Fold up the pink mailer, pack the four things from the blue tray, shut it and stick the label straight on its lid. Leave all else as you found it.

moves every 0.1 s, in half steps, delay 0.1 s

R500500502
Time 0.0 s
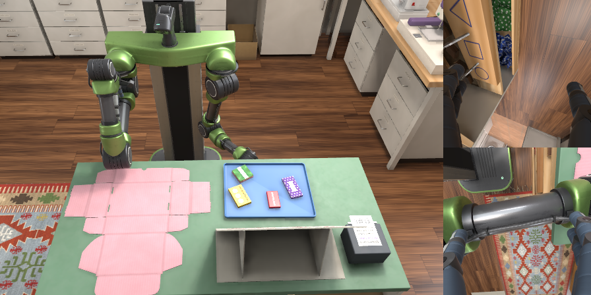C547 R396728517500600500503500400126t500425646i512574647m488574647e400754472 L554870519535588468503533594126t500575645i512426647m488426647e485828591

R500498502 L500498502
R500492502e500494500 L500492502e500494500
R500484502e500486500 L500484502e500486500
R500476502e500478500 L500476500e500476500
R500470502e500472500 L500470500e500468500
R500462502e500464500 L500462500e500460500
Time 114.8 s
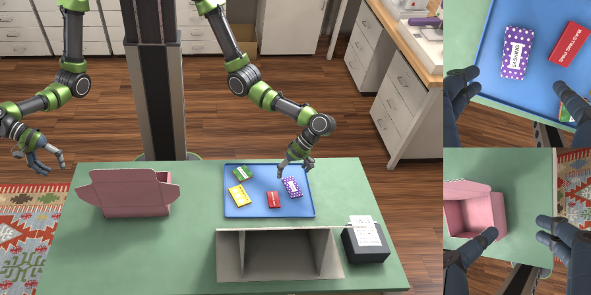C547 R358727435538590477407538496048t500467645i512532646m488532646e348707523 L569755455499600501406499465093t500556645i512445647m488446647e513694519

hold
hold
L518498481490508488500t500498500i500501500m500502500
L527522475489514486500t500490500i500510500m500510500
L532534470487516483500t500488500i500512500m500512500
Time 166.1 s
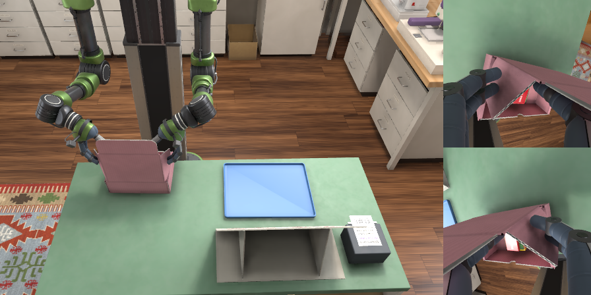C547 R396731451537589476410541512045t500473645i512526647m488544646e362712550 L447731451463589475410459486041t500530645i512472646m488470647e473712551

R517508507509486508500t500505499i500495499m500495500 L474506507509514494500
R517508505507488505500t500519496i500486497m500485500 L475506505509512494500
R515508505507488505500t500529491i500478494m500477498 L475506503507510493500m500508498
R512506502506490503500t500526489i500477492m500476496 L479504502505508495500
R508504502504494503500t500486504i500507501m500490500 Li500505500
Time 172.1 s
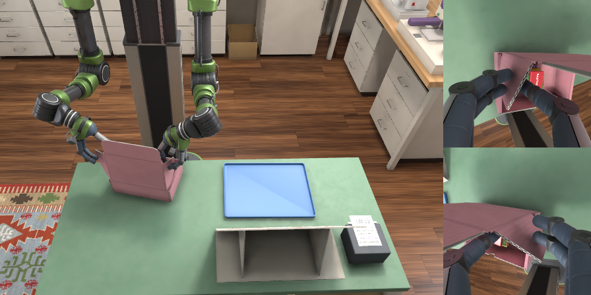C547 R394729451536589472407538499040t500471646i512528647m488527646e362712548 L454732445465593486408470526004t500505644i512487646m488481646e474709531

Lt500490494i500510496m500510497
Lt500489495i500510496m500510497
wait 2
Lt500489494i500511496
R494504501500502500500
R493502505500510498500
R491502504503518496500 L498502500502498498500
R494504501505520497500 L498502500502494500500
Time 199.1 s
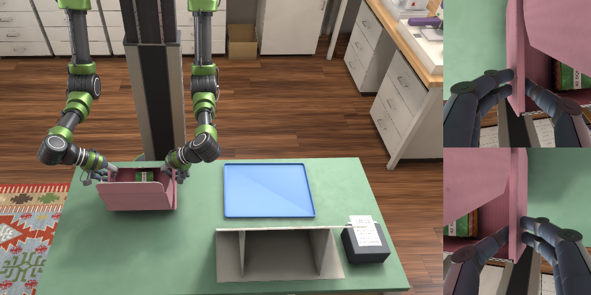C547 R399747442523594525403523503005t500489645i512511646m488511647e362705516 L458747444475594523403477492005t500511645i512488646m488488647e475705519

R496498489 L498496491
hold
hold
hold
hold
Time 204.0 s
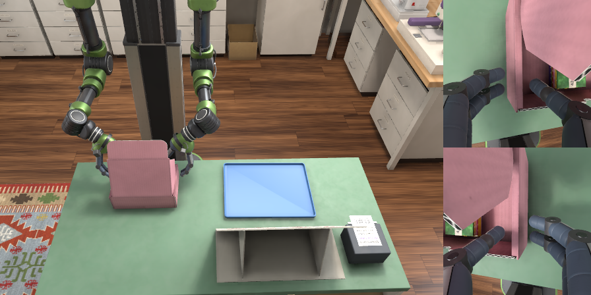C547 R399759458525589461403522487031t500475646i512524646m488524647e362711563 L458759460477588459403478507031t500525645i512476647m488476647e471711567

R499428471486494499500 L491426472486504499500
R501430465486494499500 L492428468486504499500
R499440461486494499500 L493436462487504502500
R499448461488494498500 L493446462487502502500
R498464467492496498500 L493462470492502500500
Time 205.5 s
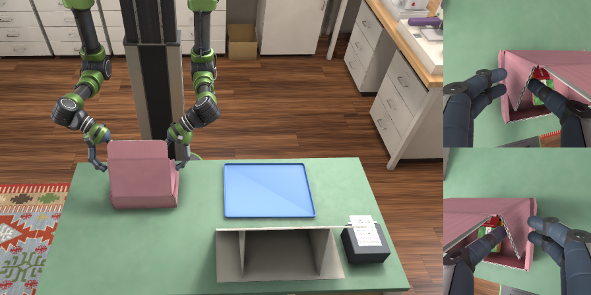C547 R400737447529582451405522479024t500479646i512521646m488520647e362712556 L457738449474582449403478515024t500521645i512480647m488480647e472712559

Rt500505500i500496501m500495500 L496502499t500495500i500505500m500505500
Rt500505500i500495500m500495500 Lt500495500i500505500m500505500
Rt500505500i500494500m500495500 Lt500495500i500505500m500505500
Rt500505500i500494500m500495500 Lt500495500i500505500m500505500
Rt500505500i500494500m500495500 Lt500495500i500505500m500505500
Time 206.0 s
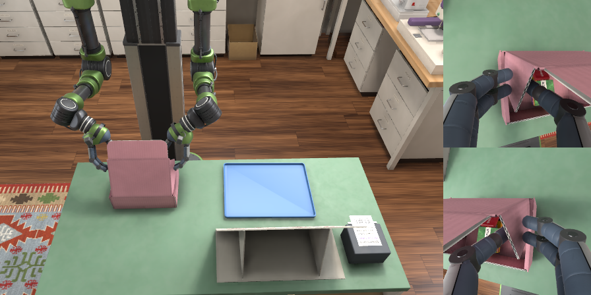C547 R400738447529582451405522479012t500486646i512515647m488514647e362712556 L457738449474582449404478515011t500515645i512486647m488486647e472712559

Rt500505500i500494500m500495500 Lt500495500i500505500m500505500
Rt500505500i500494500m500497500 Lt500495500i500505500m500505500
Rt500501500i500494500m500500499 Lt500499500i500506500m500500499
Rt500506497i500496498m500494497 Lt500495497i500504498m500505497
R494506499t500512493i500492495m500489495 Lt500489494i500507496m500510495
Rt500516491i500489493m500486494 Lt500484491i500510494m500514494
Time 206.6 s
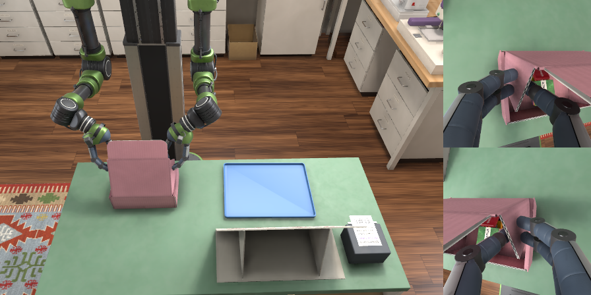C547 R400737447529582450405522479001t500491646i512507648m488510647e362712556 L457738449474582449404478515001t500510646i512493647m488490647e472712559

Lm500513495
Ri500490496 Lt500486493
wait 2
R498502500503516494500 L490500498503486507500
R502502498505530487500 L486500499506472513500
R506504499506540481500 L482500501504462519500
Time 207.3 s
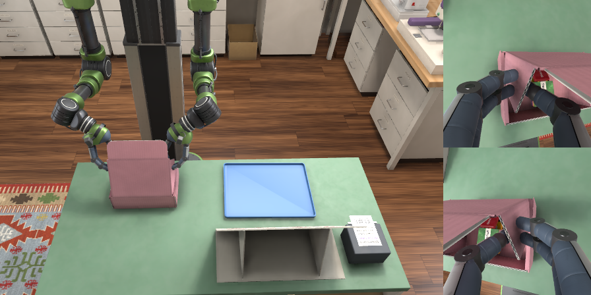C547 R400738447528582450404523484000t500492645i512506646m488509646e362712556 L457738448474582448403477511000t500508645i512494646m488491646e472712559

R506506501502540480500 L483502503501460518500
R503510507495528485500 L487508506495472513500
R498514512489516492500 L490512510489484506500
R495522515482504499500 L493518515481496502500
R492528519476500499500 L494524519476498499500
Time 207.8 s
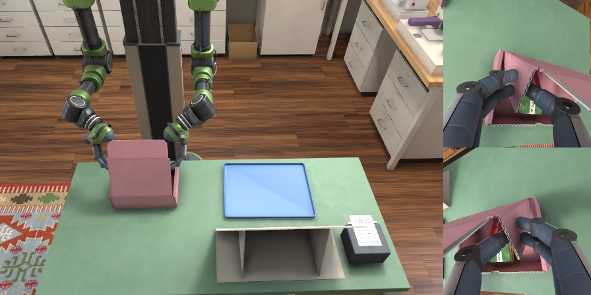C547 R402738448525578442406533504000t500492645i512506646m488509646e362711565 L455738449478578441406467492000t500508645i512493646m488491646e472711568

R492534523471500501500 L494528523469500500500
R489536524469500500500 L494530523469500500500
R491528517478500500500 L495524517478500500500
L495514507
hold
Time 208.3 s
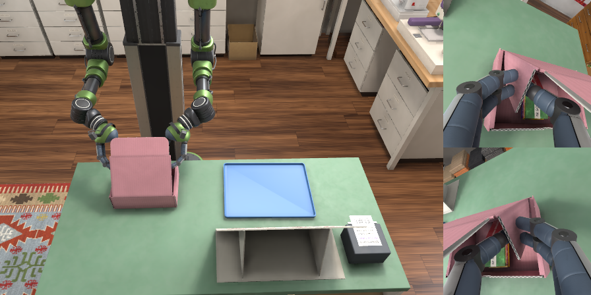C547 R402743452526565428406534497000t500492645i512506646m488509646e362709576 L455743453478565427406466498000t500508645i512494646m488491646e471709580

hold
hold
R492508500
hold
hold
R493508503
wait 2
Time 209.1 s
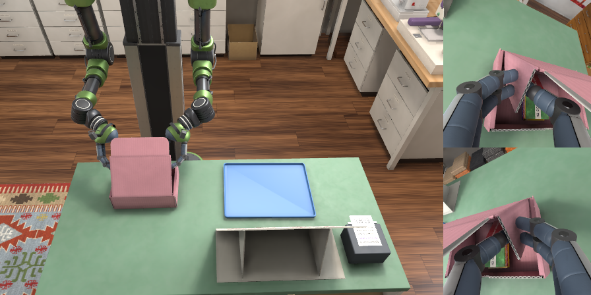C547 R402743452526564428406534496000t500492645i512506646m488509646e362708577 L455743453478564426406466499000t500508645i512494646m488491646e471709580

R492508500502500500500
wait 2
R493518507490500500500 L493514507488500500500
R493530513478500500500 L493526513478500500500
R492542521467500500500 L492538519467500500500
R492544521464500499500 L492540519464500499500
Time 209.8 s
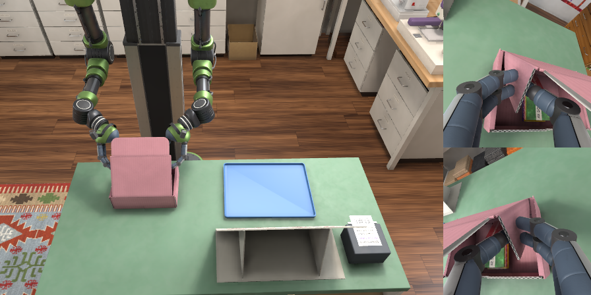C547 R402744452526560424406534495000t500492645i512506646m488509646e361708579 L454744454478560423406466501000t500508645i512493646m488491646e471708582

R490546519464500499500 L493542517462500499500
R490542512465500499500 L491540513464500499500
R491532506476500499500 L492528509476500499500
hold
R492508498 L492506498
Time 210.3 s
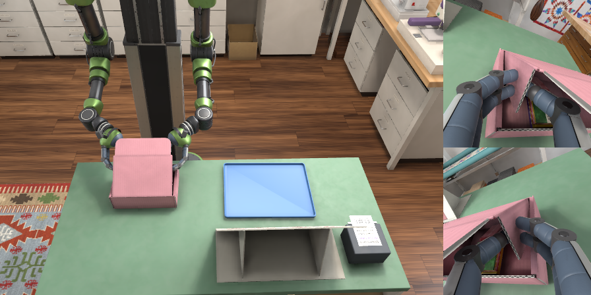C547 R402751456526540412406532487000t500492645i512506646m488509646e361707583 L454751457478540411406468509000t500508645i512494646m488491646e470707587

hold
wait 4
R493502497 L491502496
hold
hold
hold
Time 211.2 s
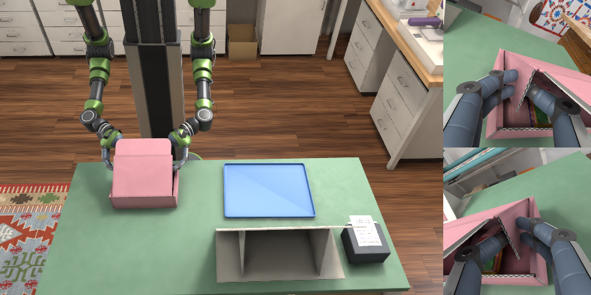C547 R402751456526537411406532486000t500492645i512506646m488509646e361707583 L454752457478537410406469510000t500508645i512493646m488491646e470707587

Rt500511495i500493497m500490496
Rt500504498i500498499m500497499
Rt500499500i500501500m500501500
Rt500498500i500502500m500502500
Rt500497500i500503500m500503500
Rt500496500i500504500m500504500
Rt500488500i500514500m500512500
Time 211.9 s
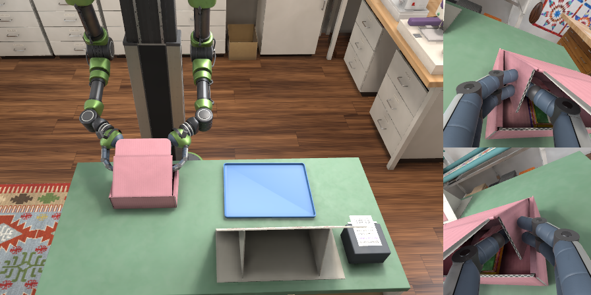C547 R402751456526537411406532486005t500489645i512509646m488513647e361707583 L454752457478537410406468509000t500508645i512493646m488491646e471707587

Rt500481500i500521500m500522499
Rt500482500i500519500m500524498
Rm500511500
Rm500501500
Rm500496501
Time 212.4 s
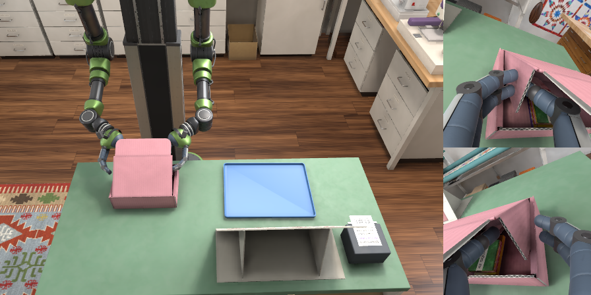C547 R402751456526537411406532486048t500468645i512531646m488536646e361707583 L454752457478537410406468510000t500508645i512493646m488491646e471707587

hold
hold
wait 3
R488504500504498503500
R485500505505496505500
R483496513509494506500
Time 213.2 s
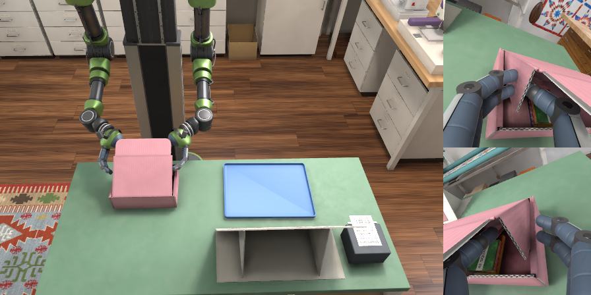C547 R402751456526537411406532486048t500467645i512532646m488532647e361707583 L454752457478537410406468510000t500508645i512493646m488491646e471707587

R484494521515494509500
R485492528517490516500
R481494533520484522500
R471500533529486518500
R458508527539490511500 Li500509496m500513494
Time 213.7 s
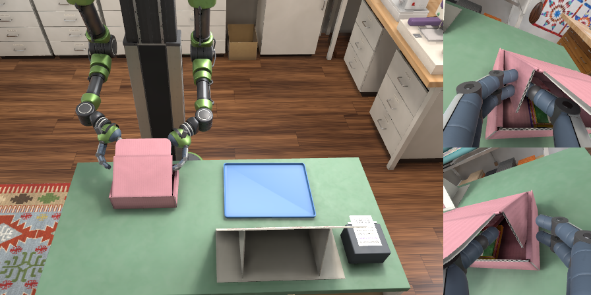C547 R400749461528547417405525482048t500467645i512532646m488532647e364705587 L454752457478537410406468510000t500508645i512493646m488491646e471707587

R448510508544488513500
R441508491548482517500
R431498489547476521500
R424484494551474520500
R431454489561482512500 L492502498
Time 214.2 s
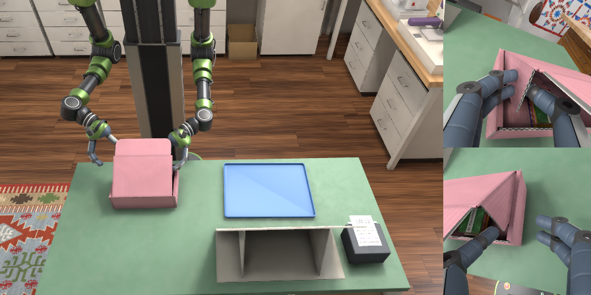C547 R393749464530569434405521479048t500467645i512532646m488532647e368708578 L454752457478537410406468510000t500508645i512493646m488492646e471707587

R446424473571494503500
R472404466576506498500
R498398469574514494500
R532404484573518490500
R562412494570518487500
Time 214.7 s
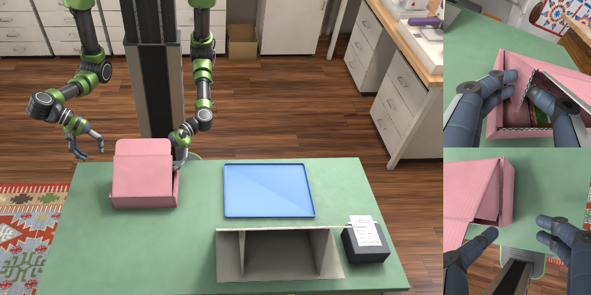C547 R382736460530592475405526483048t500467645i512532646m488532647e362712549 L454752457478537410406469510000t500508645i512493646m488492646e470707587

R589434503569512489500
R607454506566504494500
R617478508561494500500
R620492509555490502500
R619506509544492502500
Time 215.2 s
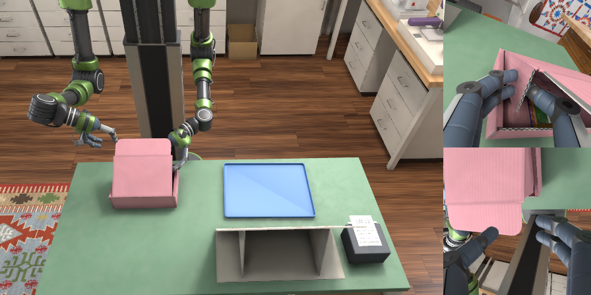C547 R399721461534592520406533507048t500467645i512532646m488532647e361710529 L454752457479537410406469509000t500508645i512493646m488492646e470707587

R614518512533498500500
R601526515523500498500
R584532516515502499500
R555536519509502498500
R531538520504502499500
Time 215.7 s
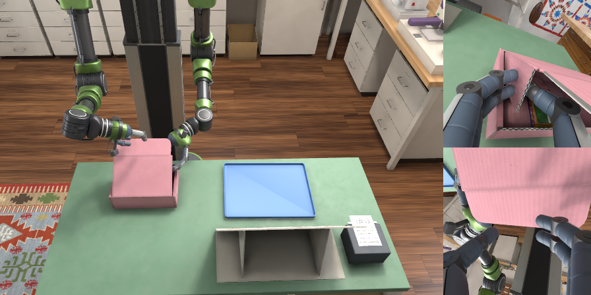C547 R425723465531583547405529512048t500467645i512532646m488532647e367707522 L454752457479537410406469509000t500508645i512493646m488492646e471707587

R509528516
hold
hold
hold
hold
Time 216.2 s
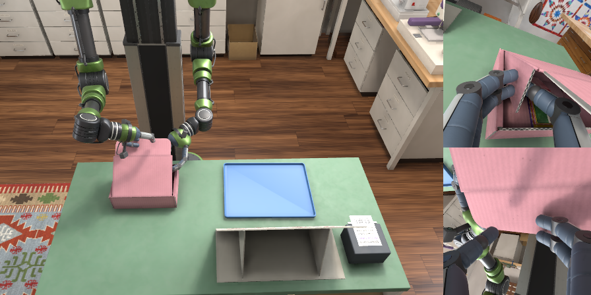C547 R430727467532582548405529513048t500467645i512532646m488532647e368708525 L454752457478537410406469510000t500508645i512493646m488492646e471707587

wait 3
R494504501 Li500508497
hold
hold
R496502499
hold
Lt500489495i500506498m500510496
Lt500496499i500502500m500503499
Lt500501500i500499500m500499500
Lt500502500i500498500m500498500
Lt500503500i500497500m500497500
Lt500504500i500496500m500496500
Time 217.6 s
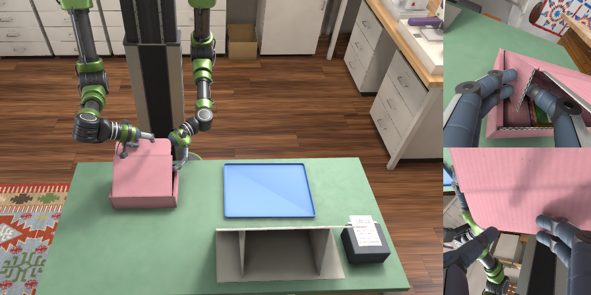C547 R430728467532582548405529513048t500467645i512532646m488532647e368708525 L454752457478537410406468510003t500510645i512491646m488489646e470707587

Lt500512500i500487500m500487500
Lt500520500i500480500m500477499
Lt500525500i500474500m500471498
Lt500522500i500477500m500475499
Lm500488500
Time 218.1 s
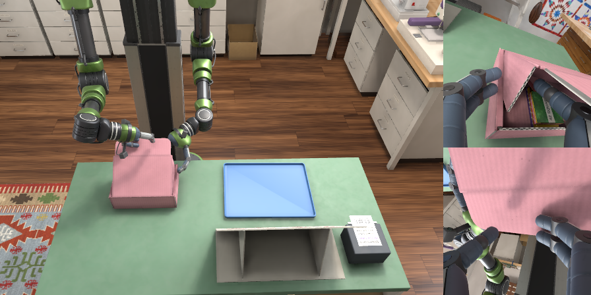C547 R430728467532582548405529513048t500467645i512532646m488532647e368708525 L454752457478537410406468510051t500534646i512468647m488463646e470707587

Ri500501501 Lm500497501
hold
hold
Lm500501500
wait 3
Ri500502500
L496500501500500498500
L499496504505502497500
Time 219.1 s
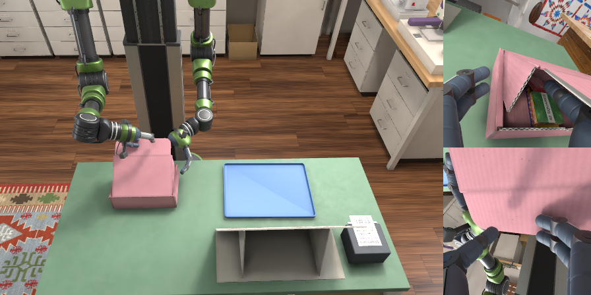C547 R430727467532582548405529513048t500467645i512532647m488532647e368708525 L454752457478537410406468510069t500544645i512458646m488457646e470707587

L500492512509504494500
L500490522514506492500
L496496532518504493500
L499502536517504495500
L507502536518508489500
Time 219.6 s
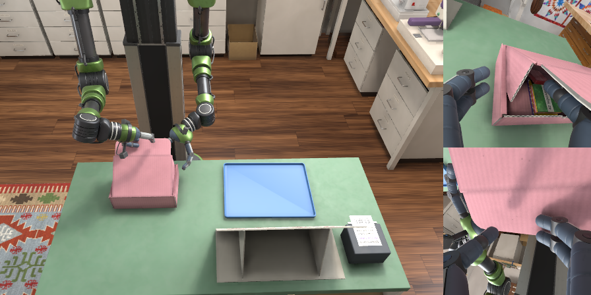C547 R430728467532582548405529513048t500467645i512532647m488532647e368708525 L456750462477545414405471510069t500544645i512458646m488457646e469706590

L521498528519516483500
Ri500502500 L535498511529522477500
L548500493537524477500
L561494491545526476500
L569484493541528475500
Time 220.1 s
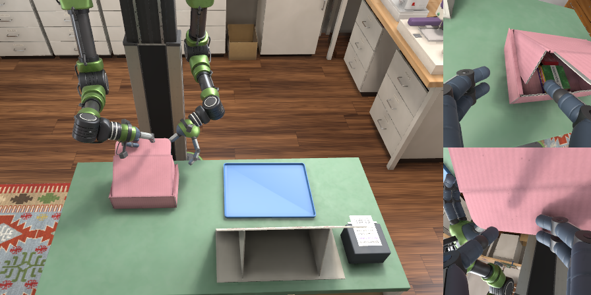C547 R430728467532582548405529513048t500467645i512532646m488532647e368708525 L463750466473563427404480518069t500544645i512458646m488457646e464706588

L553476465510536467500
L529474424471546462500
L504480393443556458500
L490488384431560458500
L478496390428564460500
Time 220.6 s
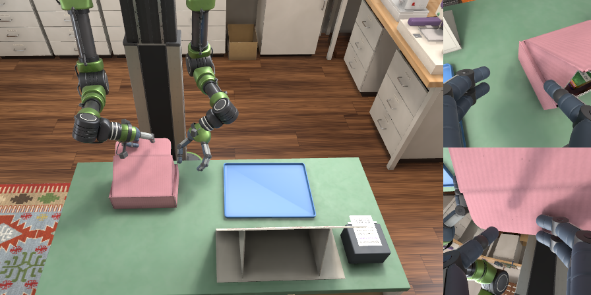C547 R430728467532582548405529513048t500467645i512532646m488532647e368708525 L472746456471567432410503542069t500544645i512458646m488457646e468711568

L471500399430566462500
L464502410432570462500
L459502419431570464500
L452500430433574465500
L448496441435574467500
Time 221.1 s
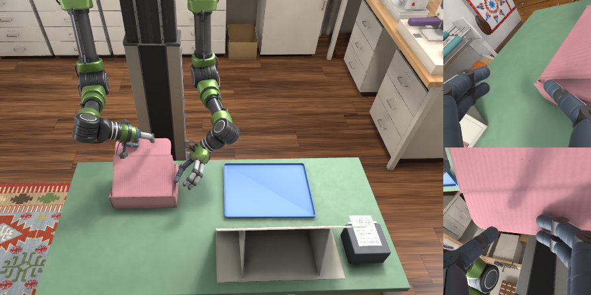C547 R430728467532582548405529513048t500467645i512532646m488532647e368708525 L466745435449539424446554564069t500544645i512458646m488457646e474712549

L448494453437578468500
Ri500501501 L448494464439578470500
L450494472441580470500
L453494481443582471500
L460496488444584473500
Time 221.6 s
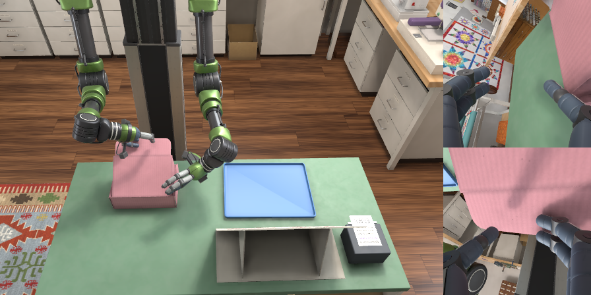C547 R430728467532582548405529513048t500467645i512532647m488532647e368708525 L455743424415523452501591542069t500544645i512458646m488457646e477708530

L464498495446586473500
L473502501448588476500
L481502504450590476500
Ri500501500 L491502506453592479500
L497502506455592479500
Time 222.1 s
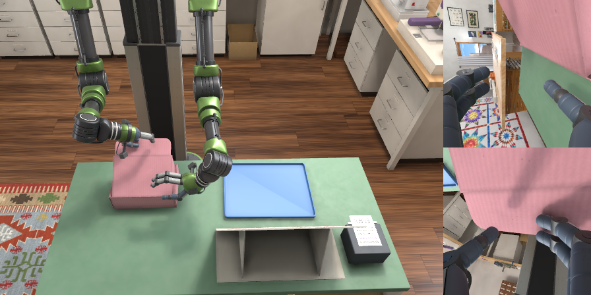C547 R430728467532582548405529513048t500467645i512532647m488532647e368708525 L449743424405530502530595492069t500544645i512458646m488457646e478701512

Ri500500499 L497504506459588480500
L489506506463580483500
L458514508474558487500
L424522512483536493500
L393530514
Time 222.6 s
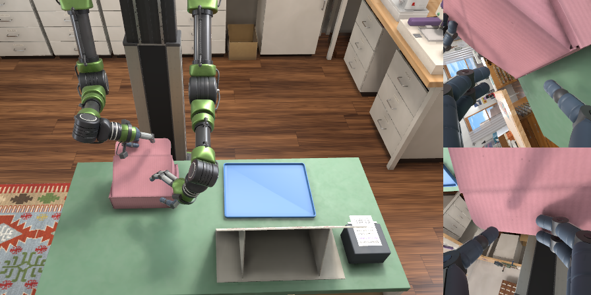C547 R430728467532582548405529513048t500467645i512532646m488532647e368708525 L446745426423547543524584451069t500544645i512458646m488457646e475692497

Ri500500501 L384532512
L413524508
L453514503
hold
hold
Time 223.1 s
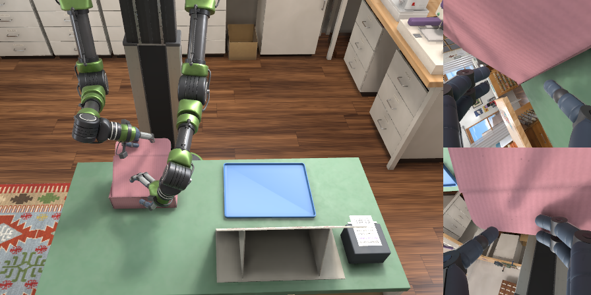C547 R429728467532582548405529513048t500467645i512531647m488532647e368708525 L428749428425549545523582448069t500544645i512458646m488457646e466691496

Ri500501500
hold
Ri500501500
L498500502
hold
hold
L500502502
Ri500502500
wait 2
R495522515498500500500 L492514509496500497500
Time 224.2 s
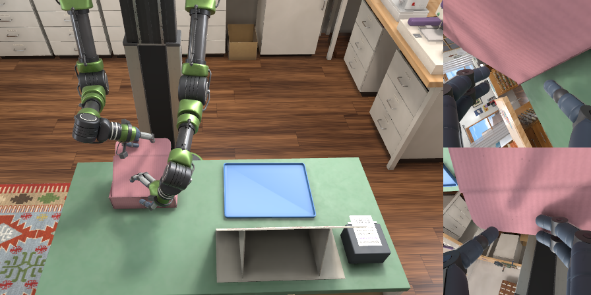C547 R430728467532582548405529513048t500467645i512532646m488532647e368708525 L429749428425549545523583448069t500544645i512458646m488457646e466691497

R495538527 L488524518489500494500
R493548535496500499500 L490530522480500490500
R494544529i500502501 L492526523470500486500
R494544523i500502501 L495522517468500486500
R494548519498500502500 L495520515470500486500
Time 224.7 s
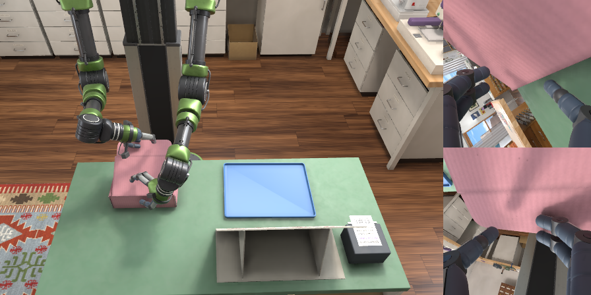C547 R429734472533582546406530513048t500467645i512532646m488532647e367710531 L427753431428557539527576440069t500544645i512458646m488457646e466696504

R494556519 L498522512476500489500
R495564517 L498522510481500492500
R494568519498500500500 L498524508487500495500
R494566519494500499500 L497522507491500496500
R494564519488500500500 L497522506493500497500
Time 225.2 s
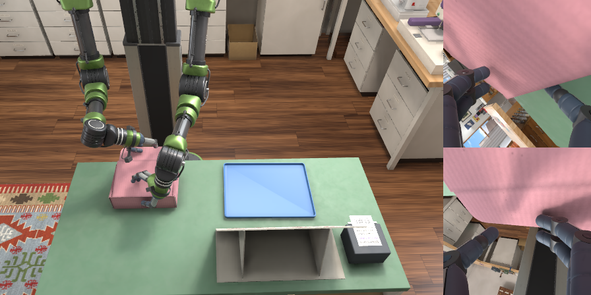C547 R429744476532583546405530512048t500467645i512532647m488532647e366711536 L427758433432568529532562429069t500544645i512458646m488457646e465702515

R495558517480500500500 L497518506494500497500
R494556511474500499500 L497514504496500497500
R496554501468500498500
R496556489468500498500
R498552481472500499500
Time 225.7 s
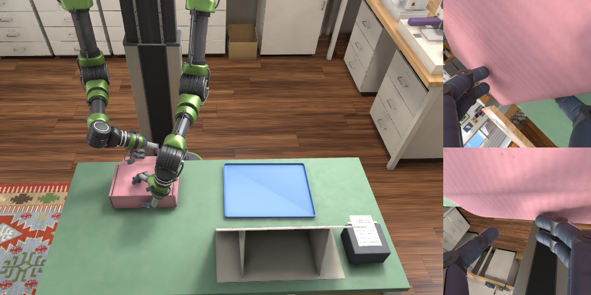C547 R429757479533589533406532508047t500467645i512531646m488532647e364712545 L427761434434571526533558426070t500544645i512457646m488457646e465703517

R498538481i500504501
R496524487490500500500i500505501
R495514493496500499500i500507502 L498504500i500501501
Ri500508502
Ri500509503 Lt500497500
